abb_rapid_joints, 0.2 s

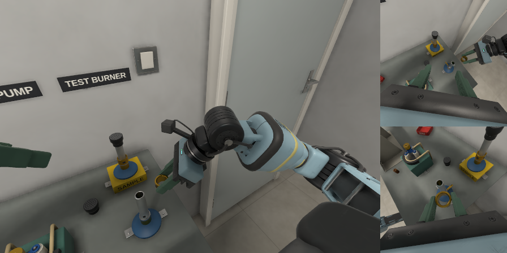R joints 73 49 -44 128 -104 76 4, 445 -126 181, 30 57 -76, 89 -46 0, 35. L joints 128 41 -69 125 -90 80 45, 426 71 377, 49 -44 -75, -69 -72 -2, 59. Torso joints 452. Base. Camera 163 -44 536, 72 -41 -55, -50 -87 0
T_ROB_R: MoveAbsJ [72.6,48.9,-44.0,128.3,-104.1,76.0,3.8], vmax, fine, tool0;
T_ROB_R: g_MoveTo 35.4;
T_ROB_L: MoveAbsJ [127.5,41.3,-68.6,124.8,-90.2,79.6,44.5], vmax, fine, tool0;
T_ROB_L: g_MoveTo 59.4;
Set_torso [451.7];
Set_base [0.0,0.0,0.0];

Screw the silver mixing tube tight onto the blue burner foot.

T_ROB_R: MoveAbsJ [72.3,48.4,-44.5,127.9,-104.0,75.6,2.3], vmax, fine, tool0;
T_ROB_R: g_MoveTo 30.8;
T_ROB_L: MoveAbsJ [128.0,41.8,-68.0,125.1,-90.1,79.7,47.1], vmax, fine, tool0;
Set_base [0.1,0.0,0.0];
